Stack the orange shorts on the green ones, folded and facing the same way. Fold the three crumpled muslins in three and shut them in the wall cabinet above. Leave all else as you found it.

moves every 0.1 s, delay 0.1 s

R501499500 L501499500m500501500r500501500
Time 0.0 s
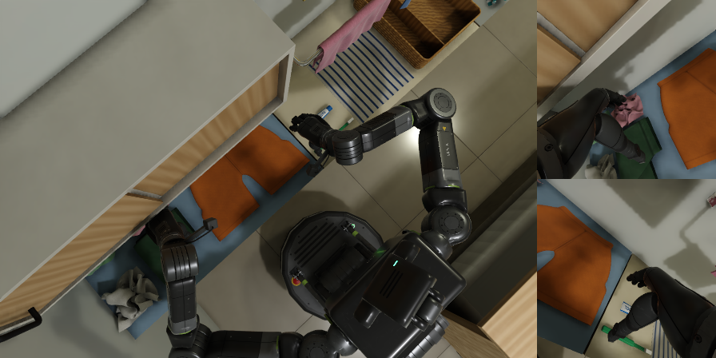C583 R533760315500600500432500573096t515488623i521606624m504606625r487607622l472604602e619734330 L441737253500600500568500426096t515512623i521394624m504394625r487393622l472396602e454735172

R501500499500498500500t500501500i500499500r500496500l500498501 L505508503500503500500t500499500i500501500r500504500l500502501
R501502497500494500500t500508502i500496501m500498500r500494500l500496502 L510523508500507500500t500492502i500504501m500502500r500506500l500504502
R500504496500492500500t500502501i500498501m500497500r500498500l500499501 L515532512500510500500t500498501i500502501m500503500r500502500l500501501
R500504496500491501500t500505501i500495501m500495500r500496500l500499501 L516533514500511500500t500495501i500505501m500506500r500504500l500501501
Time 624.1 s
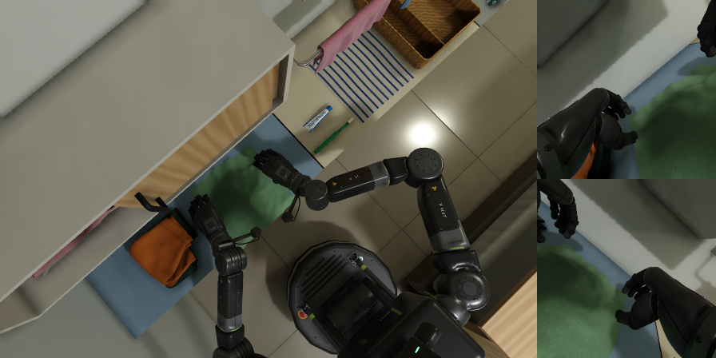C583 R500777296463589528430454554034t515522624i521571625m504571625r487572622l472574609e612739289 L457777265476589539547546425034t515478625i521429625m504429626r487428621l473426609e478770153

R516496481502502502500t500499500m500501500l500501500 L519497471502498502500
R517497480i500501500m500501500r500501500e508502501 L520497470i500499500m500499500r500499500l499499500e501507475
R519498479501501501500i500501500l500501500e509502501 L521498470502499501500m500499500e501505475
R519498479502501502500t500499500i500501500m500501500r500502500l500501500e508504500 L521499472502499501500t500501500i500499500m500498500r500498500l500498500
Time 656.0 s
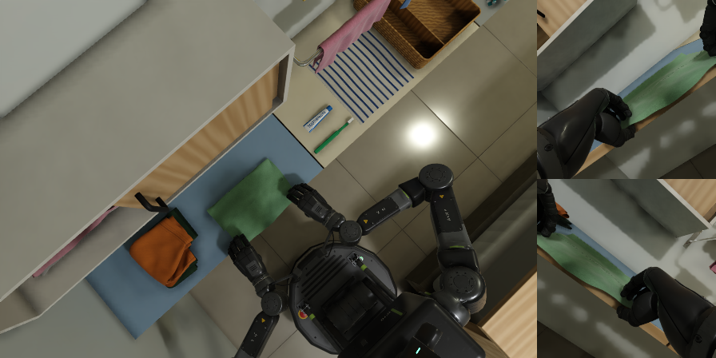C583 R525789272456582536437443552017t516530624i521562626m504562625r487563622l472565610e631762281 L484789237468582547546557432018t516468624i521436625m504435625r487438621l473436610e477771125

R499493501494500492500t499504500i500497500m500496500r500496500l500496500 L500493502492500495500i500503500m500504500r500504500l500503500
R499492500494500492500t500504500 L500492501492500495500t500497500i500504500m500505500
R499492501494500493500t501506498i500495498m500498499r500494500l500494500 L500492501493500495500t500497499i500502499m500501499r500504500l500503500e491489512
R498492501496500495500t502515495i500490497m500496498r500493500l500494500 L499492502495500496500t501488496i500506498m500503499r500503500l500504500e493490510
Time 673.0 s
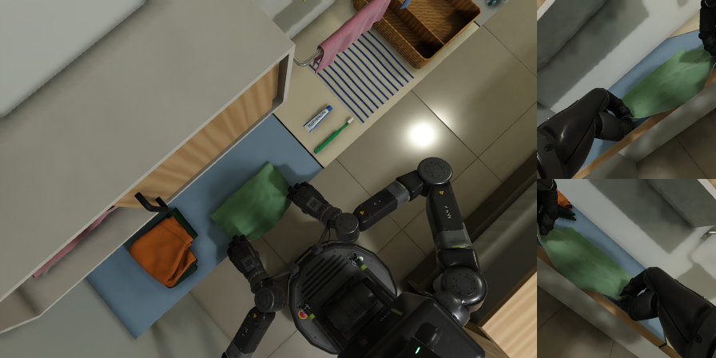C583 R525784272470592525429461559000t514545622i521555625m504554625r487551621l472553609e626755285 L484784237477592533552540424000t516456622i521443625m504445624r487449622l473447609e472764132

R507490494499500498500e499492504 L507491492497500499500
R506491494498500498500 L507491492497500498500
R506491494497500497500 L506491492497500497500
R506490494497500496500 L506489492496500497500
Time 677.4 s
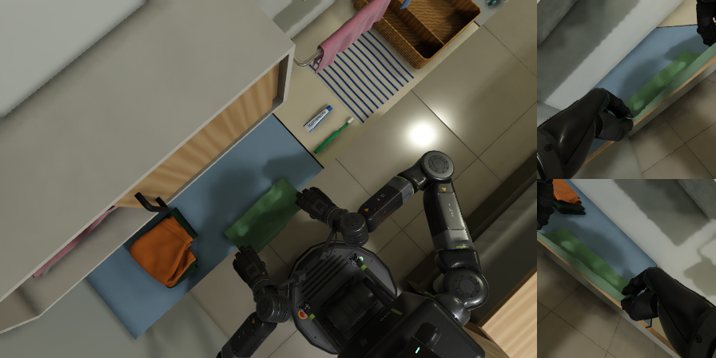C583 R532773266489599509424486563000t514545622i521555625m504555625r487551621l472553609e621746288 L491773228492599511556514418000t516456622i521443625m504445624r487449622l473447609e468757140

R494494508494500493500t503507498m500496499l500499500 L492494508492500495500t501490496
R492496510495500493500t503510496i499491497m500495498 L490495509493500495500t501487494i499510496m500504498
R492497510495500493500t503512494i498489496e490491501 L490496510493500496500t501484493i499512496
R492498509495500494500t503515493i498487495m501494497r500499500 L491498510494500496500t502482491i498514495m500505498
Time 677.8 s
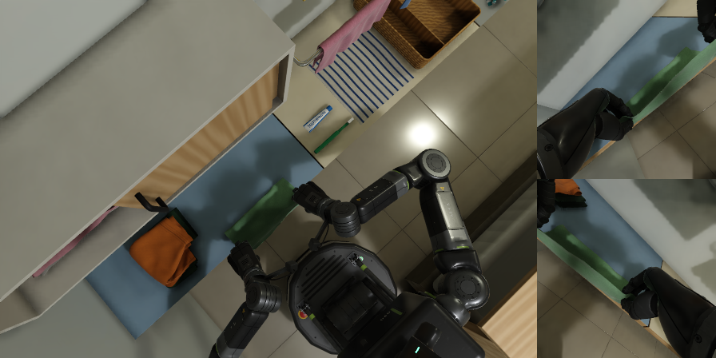C583 R529771269500600500423500564000t514546622i522555625m504555625r487550621l472552609e617743289 L488771231500600500556500417000t516455622i522443625m504445624r487449622l473447609e467754146

R493500509496500495500t504518491i498486494m501493497 L492500509494500496500t502479490i498515494m500506498
R493503508496500495500t504521489i499485493m501493496 L492503508494500496500t503476487i498517492m501506497
R493504508496500495500t505522488i499484493 L491504508495499497500m501506497l500501500
R494506508496500495500 L491506508495499497500i499518493r500501500
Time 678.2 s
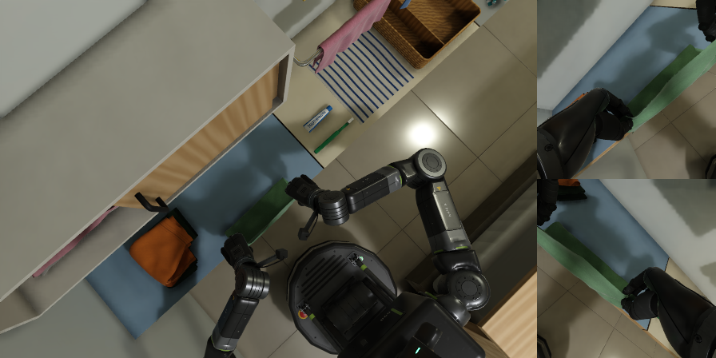C583 R526771272509599493423512563000t514546622i521554625m504554625r487549621l472552609e612741289 L485771235506599490556488418000t516455622i521443625m504447624r487449622l473447609e467752152

R494507508497500496500t504522489 L492507507495500497500m500506497
R497505505498500497500 L496505504
Rm500493497
Rl500499500 L500499499
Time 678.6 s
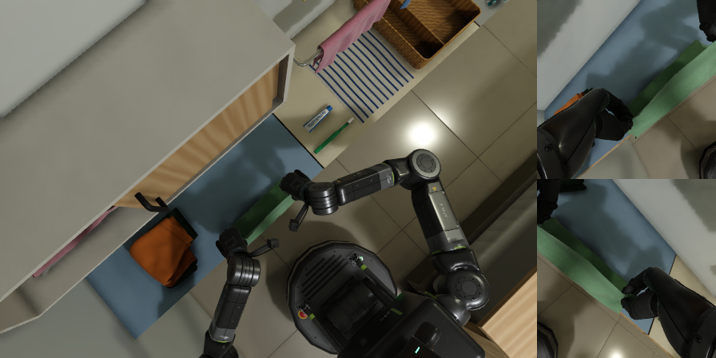C583 R523774275515598487424520562000t515547622i522554625m505554625r487549621l472552609e609741288 L482774238511598484555481419000t516455622i521443626m504447624r487450622l473448609e468751155

hold
Rm500493496
hold
hold
Rm501493497
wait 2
R498503503 L497503502499500500500
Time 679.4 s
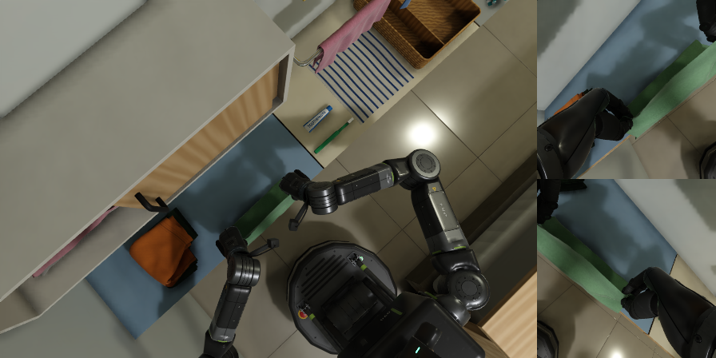C583 R524774275515598487424520562000t515547622i522554625m504553625r487549621l472551609e609741288 L482774238510598484555481419000t516455622i520443626m504447624r487450622l473448609e468751155

R495507506500500499500 L494507505498500499500
R495509507499500498500 L494509506
R495509506 L495508505499500499500
R497508505499500499500 L496508504
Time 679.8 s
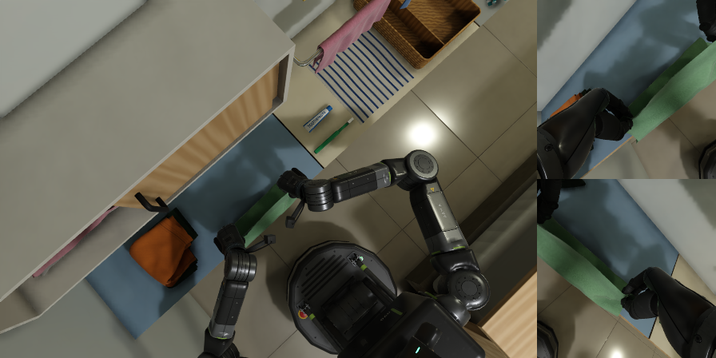C583 R522776276516598487424521562000t515547622i522554625m504553625r487549621l472551609e607742288 L480776239512598482555479419000t516455622i520443626m504447624r487450622l473448609e469752157

R498508504 L496508503499500500500
R498508504 L496508503
R498508504500500499500 L497507502499500500500
R498507503 L498507502
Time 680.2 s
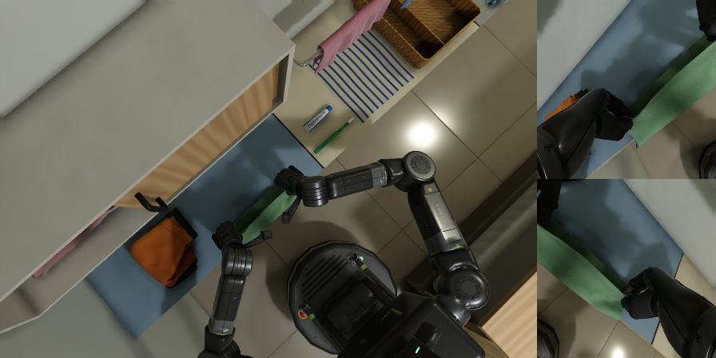C583 R520780279518597485425523562000t515547622i522554625m504553625r487549621l472551609e606743287 L478780242513597481554477419000t516455622i520443626m504447624r487450622l473448609e469753158

R499506502 L498506501499499500500
R500504501 L499504500
L500501499500500500500
hold
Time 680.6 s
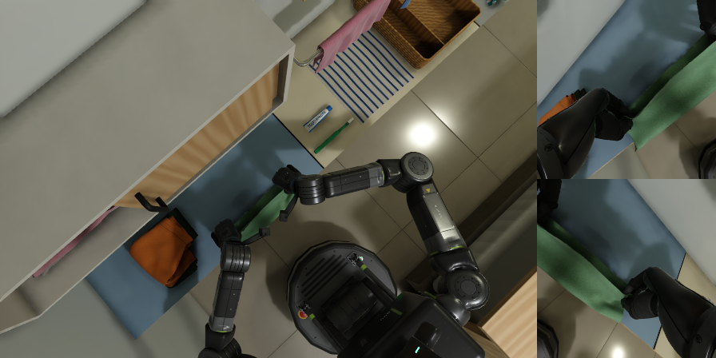C583 R519783280519597484425524561000t515547622i522554625m504553625r487549621l472551609e606744287 L477783243513597479555475420000t516455622i520443626m504447624r487450622l473448609e470754159

hold
R501500500 L500500500501500501500t503476488
R500501500t503514493i498488495m500496498r500502500l500502500 L500500501t502483492i500514494m500504498r500498500l500498500
R499501501501500501500t501499500i499498499m500503500r500507500l500507500 L499500501501500501500t500499499i500504498m500498500r500493500l499493500
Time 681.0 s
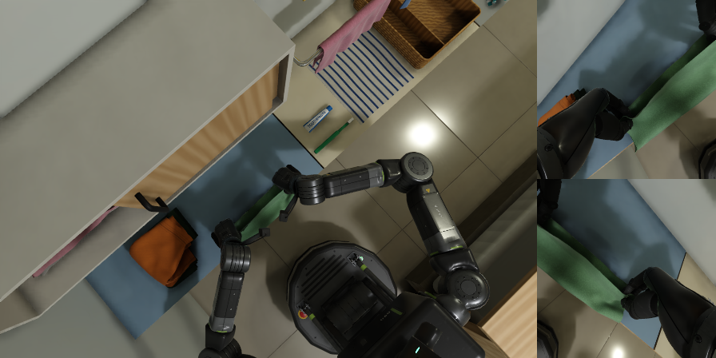C583 R519783280519597485425524562000t515547622i522554625m504553625r487549621l472551609e606744287 L477783243513597480555476420000t516455622i520443626m504447624r487450622l473448609e470754158

R498500501t500491502i499502500m500504500r500508500 L499500502501500501500t499508502i500500499m500496501r500492500l499492500
R498500502501500501500t501484503i500508500m500510501r500510500l500511500 L499500503501500501500t499515502i499494500m500491501r500490500l500490500
R497500502501500502500t501488503i500504500m500505501r500504500l501504500 L499500503502500501500t499511502i500497500m500496501r500496500l500496500
R497500502502500502500t500490501i500507500m500507500r500507500l500507500 L499499504t500510500i500493500m500493500r500494500l500494500
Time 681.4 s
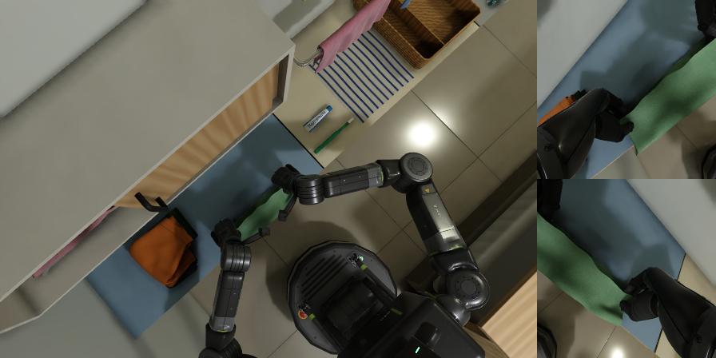C583 R518783280518597485425523562004t515539623i521557625m504558625r487558621l472559609e605744286 L477784244512597481555478420006t515462624i521442625m504442625r487441621l472439609e470754158

R497499502t500497500i500502500m500502500r500503500l500503500 L498499503501500501500t500502500i500498500m500498500r500498500l500498500
R496498502501500501500t500494500i500506500m500506500r500507500l500508500 L498499504502500501500t500505500i500494500m500494500r500493500l500493500
R496498503501500502500t500499500i500502500m500501500r500502500l500503500 L498499504502500502500t500502500i500497500m500497500r500497500l500497500
R495499504503500503500t500496500i500505500m500504500r500505500l500505500 L497499505503500502500t500504500i500496500m500495500r500495500l500495500
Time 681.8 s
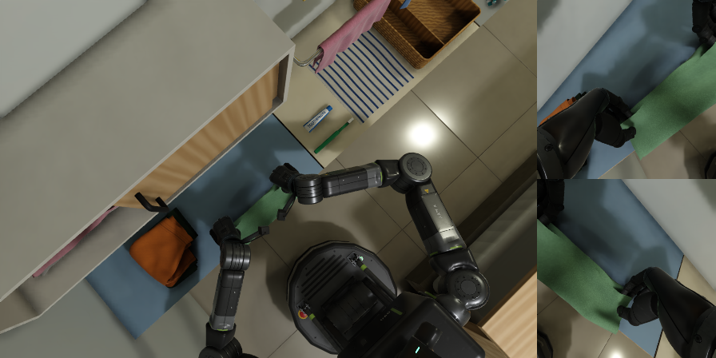C583 R516784282516598487424520562019t515530625i521564625m504564625r487564621l472566609e605745286 L476784246511598484555480419020t515471624i521436625m504436625r487436621l472434610e470754159

R495499506503500504500t500498500i500502500m500502500r500502500l500501500 L495498506504500503500m500498500r500498500l500498500
R494498505503500505500t500497500i500503500m500503500r500503500l500503500 L494498506505500503500t500503500i500498500m500498500r500497500l500497500
R495497505504500505500 L495498505505500503500i500498500m500498500
R497497503505500505500t500498500i500502500m500502500r500502500l500502500e503499502 L497497503505500504500t500502500
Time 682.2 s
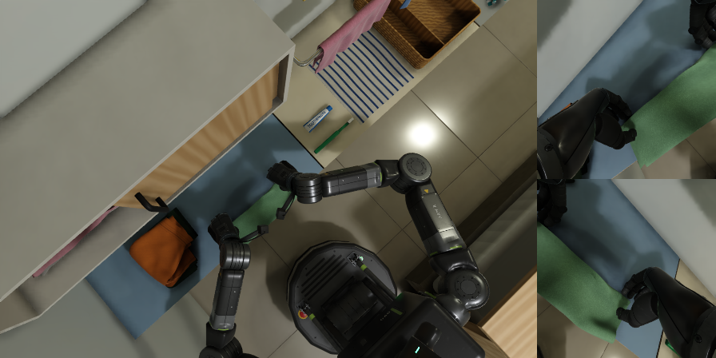C583 R513784284510599491423514563027t515526625i521568625m504568625r487568621l472570609e605745286 L473784249507599489556487418027t515474624i521432625m504432625r487431621l472429610e471755159

R499497501505500505500t500498500m500502500r500502500l500502500 L500496502506500504500i500498500r500499500l500499500e498500494
R499495499505500506500i500501500 L502495501507500505500i500499500
R499493498505500507500t500498500i500501500m500501500 L502493501507500505500t500501500i500499500m500499500r500499500l500499500
R500491498505500507500 L502492500507500505500t500501500
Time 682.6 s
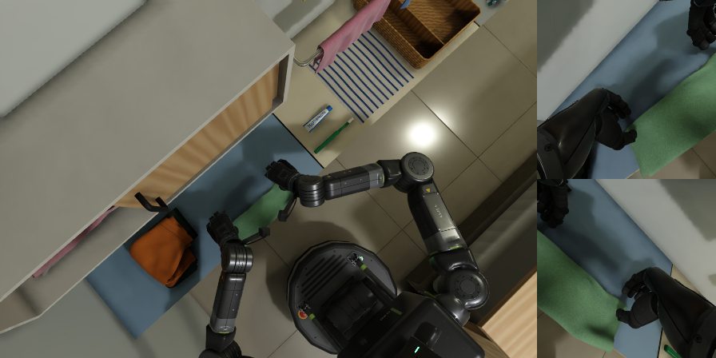C583 R512782286503600498423503563031t515524625i521570625m504570625r487571621l472573609e607745287 L472782250501600498556497417031t515476624i521430625m504430625r487430622l472428610e470755156

R500489498505500507500i500501500m500501500r500501500l500501500 L502489500507500504500t500502500i500499500m500499500r500499500l500499500
R500488498505500506500 L503488500507500504500
R499488497505500506500 L503488501506500504500
R499492498 L502492500504500503500
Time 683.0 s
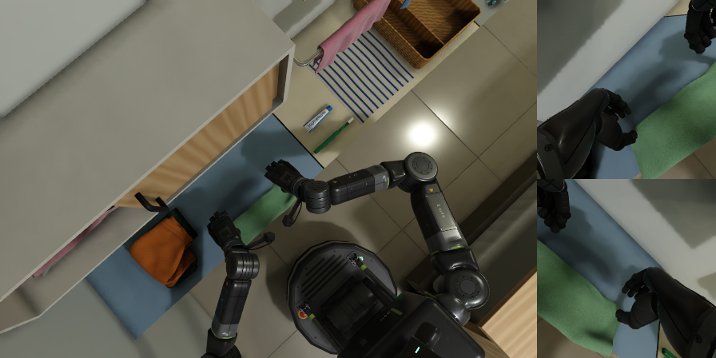C583 R511779285494600505423492563033t515523625i521571625m504571625r487571621l472573609e610746287 L473779251495600506556508418033t515477624i521429625m504429625r487429622l473427610e470756153

hold
hold
R501499499
R502498497501500501500t500499500i500501500m500501500r500501500l500501500 L502498499501500501500i500499500m500499500r500499500l500499500
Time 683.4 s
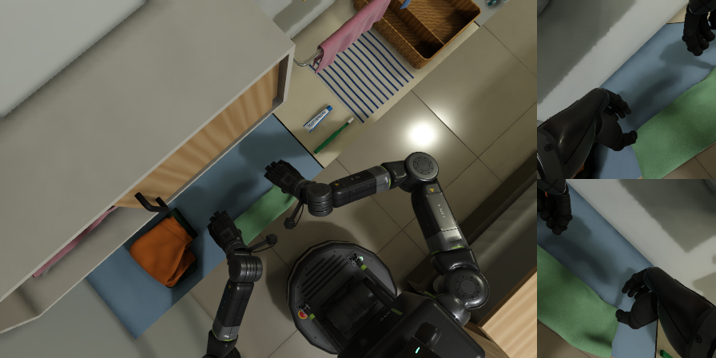C583 R511777285490599508423487563033t515523625i521571625m504571625r487572621l472574609e610746287 L473777251492599511556514418034t515478624i521429625m504429625r487429622l473427610e469756153

R504496490504499505500 L508496494505502503500
R506495482507497509500t500498500i500502500m500501500r500501500l500502500 L513495489509504506500t500501500i500499500m500498500r500498500l500498500
R508496477508496511500i500501500m500501500 L516495486512504508500i500499500
R510497476508495511500t501498500i500501500m500502500r500502500 L517497485512504508500t500502500i500499500l500498500
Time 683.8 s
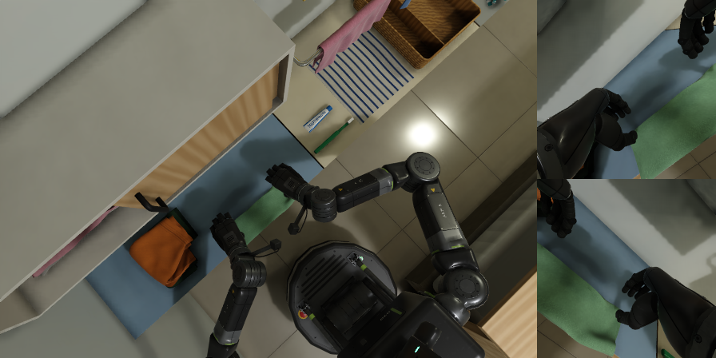C583 R512776281483598513423478561035t514522625i521572625m504572625r487573621l472575609e613747287 L476776249488598518553522418035t515478624i521428625m504428625r487427622l473426610e469758148

R513499479509496511500i500501500e519511498 L518500483512504507500i500499500m500499500
R516501480509497512500t500498500i500502500m500502500r500502500l501502500e521512497 L518502482512503507500t501502500i500498500m500498500r500498500l500498500
R519505478508498512500 L519504479513502507500
R521507478508499512500t500498500i500502500m500501500r500501500l500502500 L520507478513501507500t500502500i500498500m500498500r500498500l500498500e510514469
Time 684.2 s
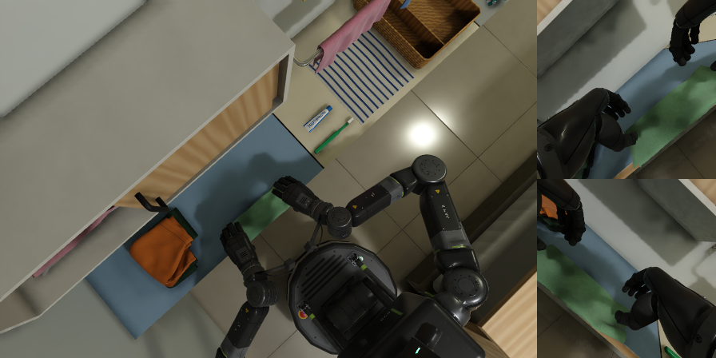C583 R516775273466591524426458552039t515520625i521574625m504574626r487575621l472576609e621753286 L482775243479591536545542421039t515480624i521426625m504426625r487426622l473423610e471763137

R516509484507500511500m500501500 L515510483511500507500
R509512491506500509500t500498500i500502500m500502500r500502500l500502500 L509512490510500506500t500502500i500498500m500499500r500498500
R503516497505500507500i500501500 L503515497508500504500i500499500
R500518500504500506500 L499518500506500503500i500499500m500499500l500499500
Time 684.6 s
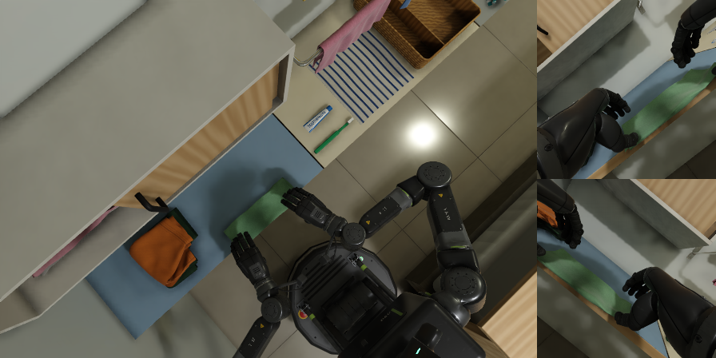C583 R522779266452581533433441546043t515518625i521576625m504576626r487576621l472578609e629761282 L488779237471581552539559430043t515482624i521424625m504424625r487424622l473422610e476769125

R499517502503500505500 L499517502504500503500t500501500
R499514502502500503500e503506496 L499514501503500502500
R499511501e500503498 L499511501
R498509502e499502498 L498510502
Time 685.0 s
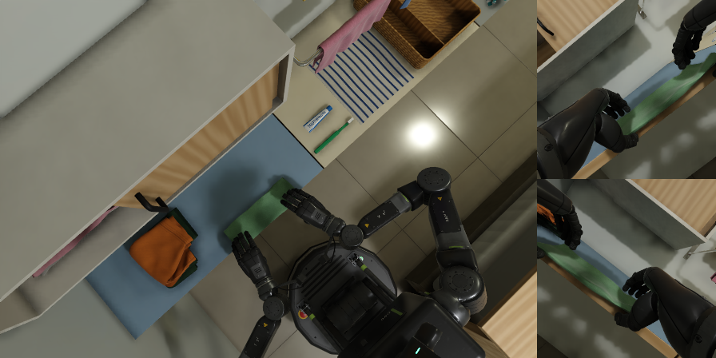C583 R521786267446576537437435543044t515517625i521576625m504577626r487577621l473579609e632766279 L488786237468576557537565434045t515483624i521423625m504423625r487423622l473421610e480773121

R498508501e500502498 L498507502
R499506502e500502499 L498505502
Re500501500 L500503501
R500500500
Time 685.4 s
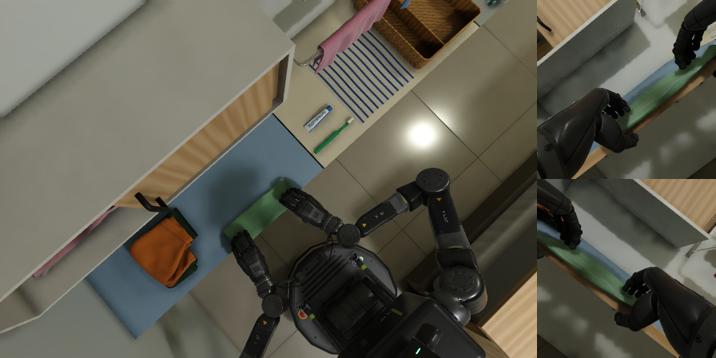C583 R520790268446576537438435543044t515517625i521576625m504577626r487577621l473579609e631766278 L487790238468576557537566434045t515483624i521423625m504423625r487423622l473421610e481774121

hold
hold
R500502500t500501500i500499500m500499500r500499500l500499500 L499501500t500499500m500501500r501501500l500501500
R499504501t500503500i500497500m500497500r500497500 L499504501t500494500i500503500m500502500r501503500l500503500
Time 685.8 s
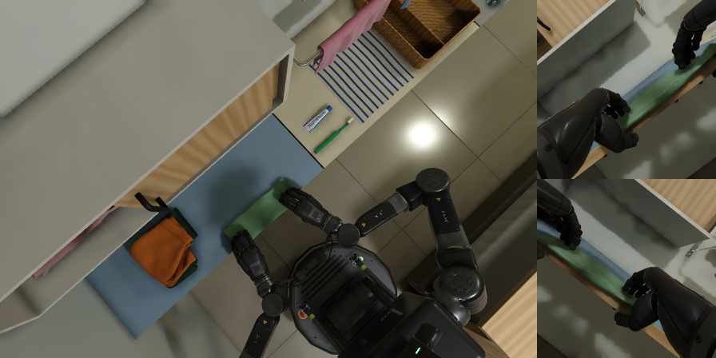C583 R520790268446576537438435543044t515517625i521576625m504577626r487577621l473579609e631767278 L487790239468576557537566434045t515483624i521423625m504423625r487423622l473421610e481774121

R500503500t500504500i500498500m500499500l500497500 Lt500498500i500502500r500502500l500500499
R501499498t501510498i500496499m500497499r500496500l500495500 L502499499t500496500i500503500m500502500r500505500l500504500
R502497497t500501500i500499500m500499500l500497500 L503497498t501488498i500507499m500505499r500506500l500506500
R502496498t500506499i500496500m500497500r500496500l500495500 L503497498t500496500i500505500m500505500r500504500l500505500
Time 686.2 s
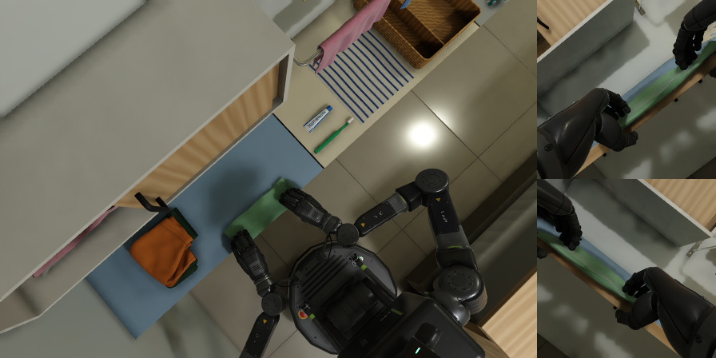C583 R520791268446576537438435543037t515522624i521573625m504575625r487574621l473576609e631767278 L487792239468576557537566434039t515480624i521426625m504425625r488426622l473423609e481775121

R501497499t500499501i500500501r500498500l500499500 L501497499i500501500m500501500r500504500l500505500
R500497500t500503500i500496500m500495500r500495500l500496500 L500497501t500496500i500503500m500502500r500504500l500505500
R499497501499500498500i500495500m500495500l500497500 L499496501498500499500t500501500i500502500m500502500r500502500l500502500
R499496501498500497500t500504500i500494500m500495500r500495500l500495500 L500496501496500498500t500497500i500502500r500503500l500503500
